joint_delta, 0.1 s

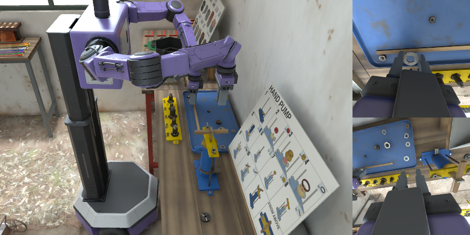R joints 119 49 63 97 -42 -100 68, 526 -242 272, 0 0 -100, 9 -100 0, 24. L joints 88 29 64 102 -76 -76 86, 443 79 48, 1 0 -100, -18 -98 0, 38. Torso joints 808. Base. Camera 339 -1198 931, 1 79 -62, 100 0 2

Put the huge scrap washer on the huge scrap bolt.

R499501500501498502499500 L535449512567525467618490 T501 B500500500
